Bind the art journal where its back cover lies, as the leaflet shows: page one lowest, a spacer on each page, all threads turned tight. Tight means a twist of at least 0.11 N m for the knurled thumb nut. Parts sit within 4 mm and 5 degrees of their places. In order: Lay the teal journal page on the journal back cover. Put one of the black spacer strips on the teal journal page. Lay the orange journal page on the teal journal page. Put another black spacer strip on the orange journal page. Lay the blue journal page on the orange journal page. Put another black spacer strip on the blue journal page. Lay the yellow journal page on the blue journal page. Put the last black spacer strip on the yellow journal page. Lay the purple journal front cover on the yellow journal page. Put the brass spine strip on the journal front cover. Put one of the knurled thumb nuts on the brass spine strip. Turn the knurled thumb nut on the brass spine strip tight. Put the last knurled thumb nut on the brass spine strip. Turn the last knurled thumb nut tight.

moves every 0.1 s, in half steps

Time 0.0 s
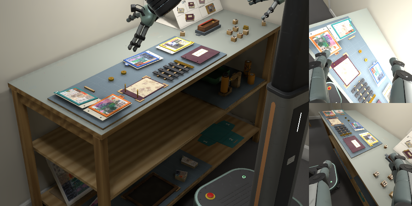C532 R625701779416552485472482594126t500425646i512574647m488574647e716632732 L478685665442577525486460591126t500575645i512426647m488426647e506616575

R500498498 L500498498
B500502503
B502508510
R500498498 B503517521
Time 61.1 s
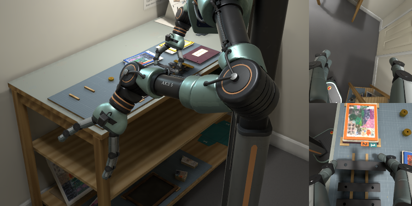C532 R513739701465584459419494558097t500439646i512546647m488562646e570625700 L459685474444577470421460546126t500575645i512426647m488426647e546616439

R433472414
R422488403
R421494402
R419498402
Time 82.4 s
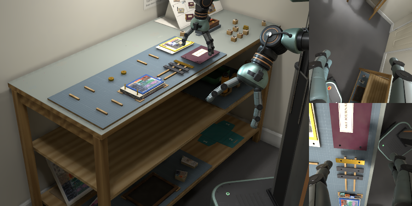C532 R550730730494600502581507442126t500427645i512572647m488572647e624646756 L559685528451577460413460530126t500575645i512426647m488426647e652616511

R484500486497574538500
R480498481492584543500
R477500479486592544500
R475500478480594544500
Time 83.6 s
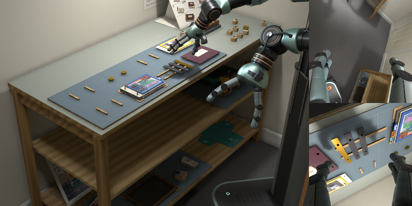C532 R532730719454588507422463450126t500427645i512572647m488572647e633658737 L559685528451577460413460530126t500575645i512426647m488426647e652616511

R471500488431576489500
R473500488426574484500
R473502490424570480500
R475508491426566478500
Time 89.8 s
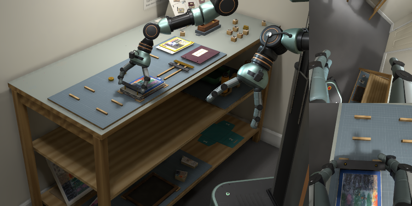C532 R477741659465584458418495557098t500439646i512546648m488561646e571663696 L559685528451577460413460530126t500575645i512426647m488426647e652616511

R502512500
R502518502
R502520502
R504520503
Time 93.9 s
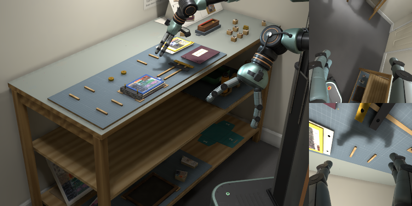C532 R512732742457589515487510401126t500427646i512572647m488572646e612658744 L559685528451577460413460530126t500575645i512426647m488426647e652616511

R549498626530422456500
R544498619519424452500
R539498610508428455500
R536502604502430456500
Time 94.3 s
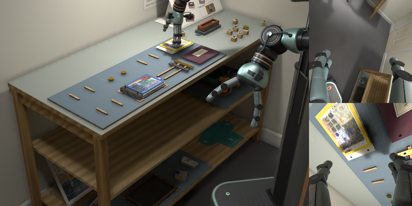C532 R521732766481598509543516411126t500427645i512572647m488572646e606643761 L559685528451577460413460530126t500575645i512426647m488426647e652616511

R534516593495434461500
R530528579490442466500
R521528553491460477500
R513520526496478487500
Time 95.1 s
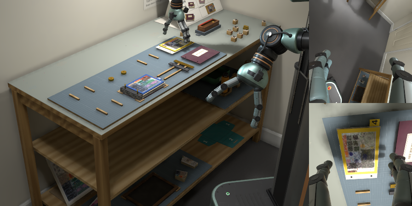C532 R527738781501600499574499433126t500427645i512572647m488572646e594644759 L559685528451577460413460530126t500575645i512426647m488426647e652616511

hold
hold
hold
R500498498
hold
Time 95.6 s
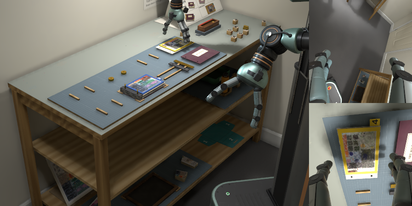C532 R527738781501600499574499433126t500427645i512572647m488572646e594644759 L558685528451577460413460530126t500575645i512426647m488426647e652616511

R502498498
hold
hold
R502518500
R502538500
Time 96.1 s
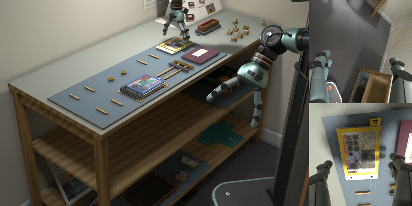C532 R527741781501600499574499433126t500427645i512572647m488572646e594645758 L559685528451577460413460530126t500575645i512426647m488426647e652616511

R502548498
R502542500
R502530498
R502520498
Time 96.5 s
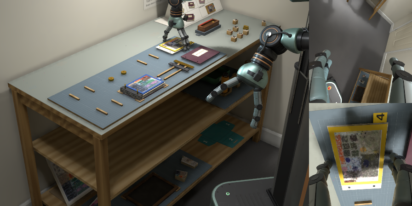C532 R527749780501600499574498433126t500427645i512572647m488572646e589649753 L558685528451577460413460530126t500575645i512426647m488426647e652616511

R502508500502500500500
hold
hold
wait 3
R504498501
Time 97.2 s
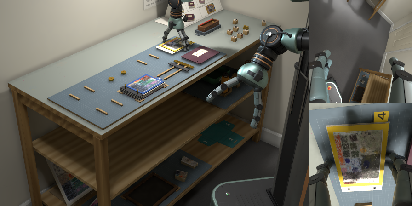C532 R527750780501600500574499433126t500427645i512572647m488572646e588650752 L558685528451577460413460530126t500575645i512426647m488426647e652616511

R504498503
hold
hold
hold
Rt500509500i500492500m500491500
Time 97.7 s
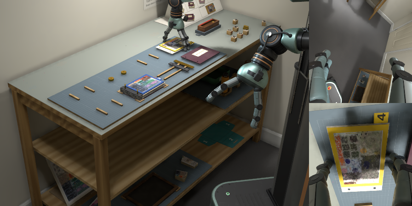C532 R527750781501600500574499433126t500427645i512572647m488572647e588650752 L558685528451577460413460530126t500575645i512426647m488426647e652616511

R502498498498500500500t500512500i500489500m500488500
Rt500512500i500489500m500488500
R502500498t500510500i500490499m500489500
Rt500502501i500494500m500499500
Rt500500502i500499501m500498501
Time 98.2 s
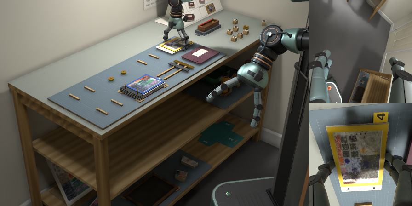C532 R527750780501600499574499433108t500435645i512560646m488560646e588650752 L559685528451577460413460530126t500575645i512426647m488426647e652616511

Rt500505503i500497502m500495502
Rt500509503i500495502m500492502
Rm500493501
Rt500511501i500493500m500491500
hold
Ri500493500
R502498500
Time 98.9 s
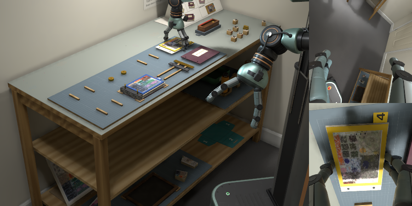C532 R527750780501600499574499433107t500435646i512559647m488559646e588650752 L559685528451577460413460530126t500575645i512426647m488426647e652616511

R502490500
R501478496
R495456481
R489444460
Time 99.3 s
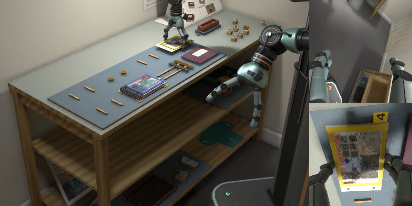C532 R527745779501600499574498433107t500436646i512559647m488559646e591648754 L558685528451577460413460530126t500575645i512426647m488426647e652616511

R481452431
R475474404
R467488386
R464496380500498500500
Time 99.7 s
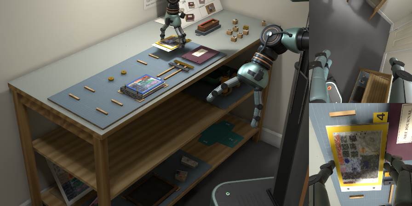C532 R522739761501600499574499433107t500436646i512559647m488559646e594651752 L559685528451577460413460530126t500575645i512426647m488426647e652616511

R464498382
R464498382
R465498384
R468498383500498500500
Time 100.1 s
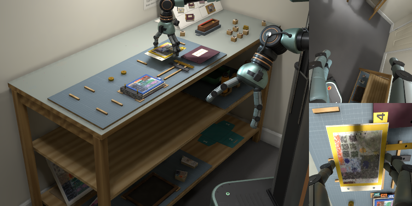C532 R514739737501600499575499434107t500436646i512559647m488559646e590660738 L558685528451577460413460530126t500575645i512426647m488426647e652616511

R466498380
R465498384
R466498382
R467498385500498500500
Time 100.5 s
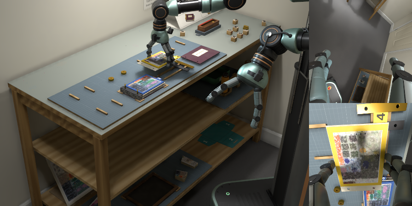C532 R506739713501600499575499434107t500436646i512559647m488559646e583665719 L558685528451577460413460530126t500575645i512426647m488426647e652616511

R466498382
R467498386
R470498397
R476498412
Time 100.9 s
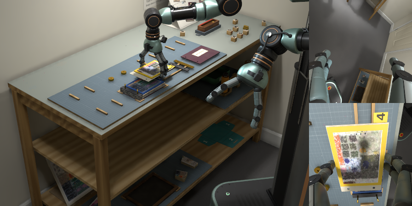C532 R499739690501600499576499435107t500436646i512559647m488559646e575665701 L558685528451577460413460530126t500575645i512426647m488426647e652616511

R486498444
R494498471
R499498492
hold
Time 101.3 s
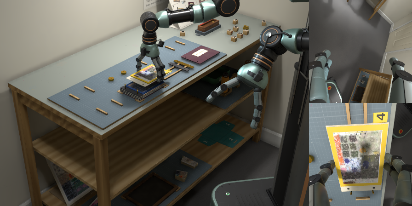C532 R496739681501600500576499435107t500436646i512559647m488559646e572663695 L558685528451577460413460530126t500575645i512426647m488426647e652616511

hold
hold
R495498493500498500500
R488500484
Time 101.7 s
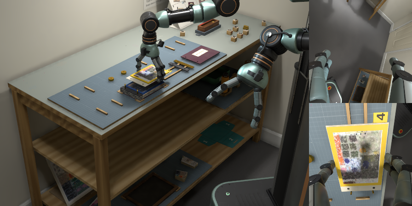C532 R496739681501600499576499435107t500436646i512559647m488559646e572663695 L559685528451577460413460530126t500575645i512426647m488426647e652616511

R479500475
R478500471500500502500
R481498475500498502500
R488500484
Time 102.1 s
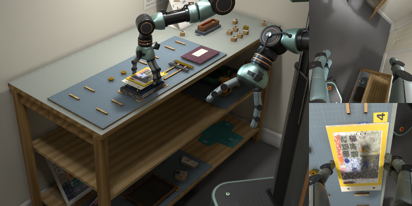C532 R491739675501600500577499436107t500436646i512559647m488559646e566660691 L558685528451577460413460530126t500575645i512426647m488426647e652616511

R495502493
R498504498
R502506502
R504506503
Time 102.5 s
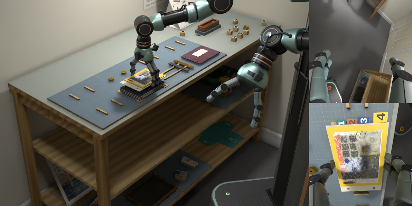C532 R490741674501600500577499436107t500436646i512559647m488559646e565658690 L558685528451577460413460530126t500575645i512426647m488426647e652616511

R502506502
R502506502
R502510502
R502514502
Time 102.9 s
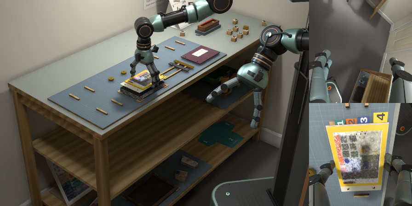C532 R490742674501600500577499436107t500436646i512559647m488559646e564658690 L558685528451577460413460530126t500575645i512426647m488426647e652616511

R502516502
R502514502
R502510502
R502502502
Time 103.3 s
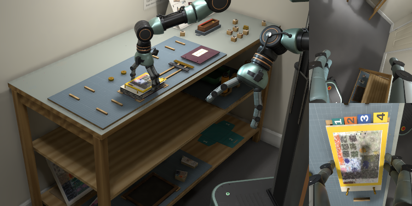C532 R490746674501600500577499436107t500436646i512559647m488559646e562657690 L558685528451577460413460530126t500575645i512426647m488426647e652616511

hold
Rt500509501i500492501m500491501
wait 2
Rt500506501i500495501m500494501
Rt500502500i500499500m500499500
Rt500499500i500501500m500501500
Rt500498500i500503500m500503500
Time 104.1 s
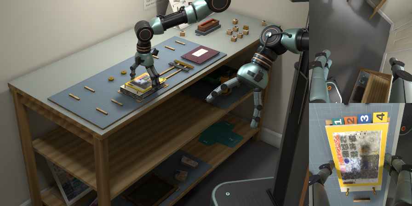C532 R490746674501600500577499436109t500434645i512560647m488560646e562657690 L558685528451577460413460530126t500575645i512426647m488426647e652616511

Rt500497500i500504500m500504500
Rt500495500i500506500m500507500
Rt500493500i500510500m500511500
Rt500495500m500509500
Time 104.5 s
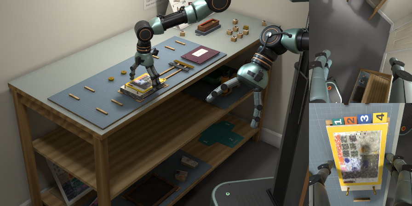C532 R490746674501600500577499436122t500429645i512567647m488567646e562657690 L558685528451577460413460530126t500575645i512426647m488426647e652616511

hold
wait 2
Rt500501500
R502496502t500501501
R502492502
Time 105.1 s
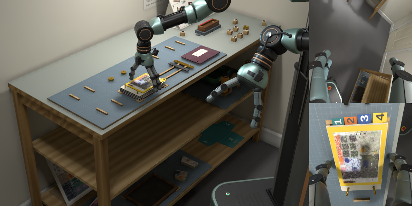C532 R490746674501600500577499436126t500427645i512572647m488573646e562657690 L558685528451577460413460530126t500575645i512426647m488426647e652616511

R502484502500502502500
R505464507497510508500
R512448514494520513500
R523452525489536523500
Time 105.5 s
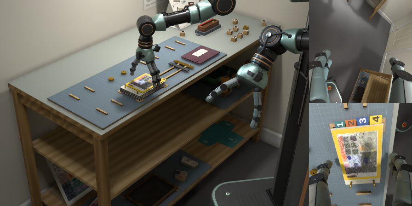C532 R491739675496600498573502431126t500427646i512572647m488573646e570662691 L558685528451577460413460530126t500575645i512426647m488426647e652616511

R530464532484552530500
R537480539477568535500
R540492546471580538500
R545500553467588536500
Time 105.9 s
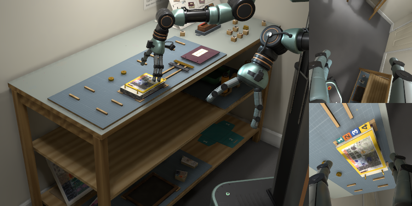C532 R497734682470595492535503406126t500427646i512572647m488573646e592670700 L559685528451577460413460530126t500575645i512426647m488426647e652616511

R551502557463596531500
R547500555461594523500
R551502557458598514500
R547500557457596506500
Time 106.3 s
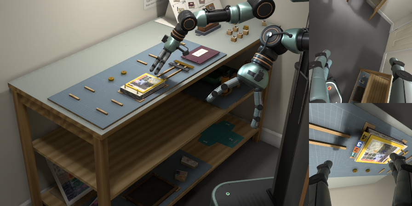C532 R507734693449586495470477407126t500427646i512572647m488573646e613670710 L559685528451577460413460530126t500575645i512426647m488426647e652616511

R547500557454594498500
R547498557450592493500
R544498559445590486500
R544500559440588482500
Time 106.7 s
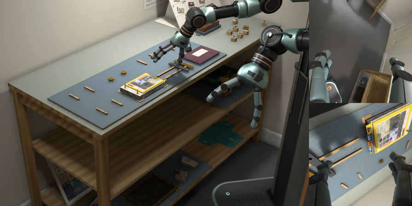C532 R516734705451587498422455456126t500427646i512572647m488573646e621667721 L559685528451577460413460530126t500575645i512426647m488426647e652616511

R543500556437582477500
R539500552433576475500
R537500552429570472500
R534506547433560473500
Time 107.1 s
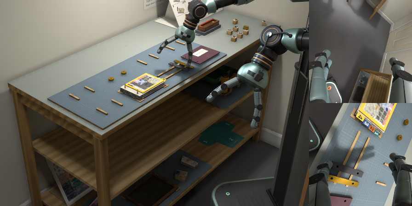C532 R524735715461590480409466524126t500427646i512572647m488573646e621657743 L559685528451577460413460530126t500575645i512426647m488426647e652616511

R531516543435552473500
R522520529450538481500
R514518518469524490500
R505512507484510496500
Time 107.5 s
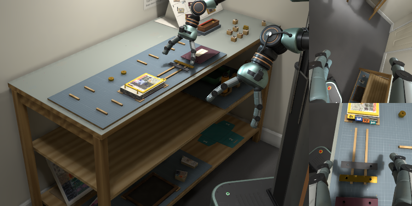C532 R529738721465584460418493557126t500427646i512572647m488573646e619650753 L559685528451577460413460530126t500575645i512426647m488426647e652616511

hold
hold
hold
hold
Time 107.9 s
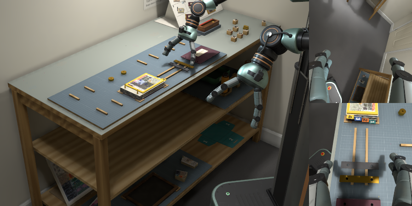C532 R529739721465583458419495558126t500427646i512572647m488573646e618651753 L559685528451577460413460530126t500575645i512426647m488426647e652616511

R504514499
R504530499500502498500
R502540498
R502538498502500500500
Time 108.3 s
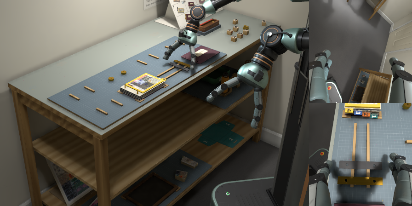C532 R529745721465584458419496559126t500427646i512572647m488573646e618654749 L559685528451577460413460530126t500575645i512426647m488426647e652616511

R502530500
R502520502
R500508502
R502502500
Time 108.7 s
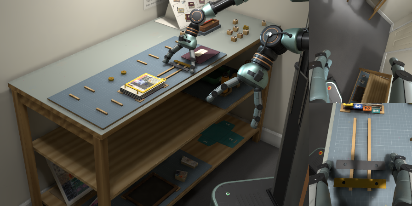C532 R529749721465584459419495558126t500427646i512572647m488573646e617656746 L559685528451577460413460530126t500575645i512426647m488426647e652616511

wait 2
Rt500508500i500492500m500491500
Rt500511500i500488500m500487500
Rt500512500i500489500m500488500
Rt500510500i500489500m500488500
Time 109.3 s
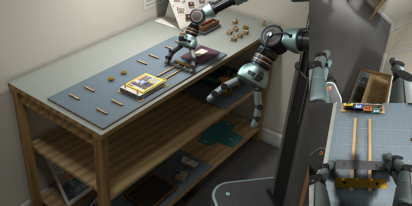C532 R530749721465584458419495558109t500435645i512561647m488561647e617656746 L559685528451577460413460530126t500575645i512426647m488426647e652616511

Ri500489500m500494500
Rt500498501i500500501m500497501
Rt500503503i500500501m500494502
Rt500508503i500498501m500490502
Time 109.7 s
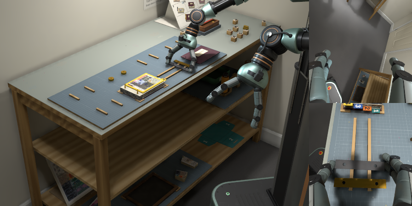C532 R529749721465584459419495558107t500435646i512557648m488560647e617656746 L559685528451577460413460530126t500575645i512426647m488426647e652616511

R502496500t500510502
R500488498t500513501i500492500m500488501
R493468491m500487501
R483446479i500495500m500485501
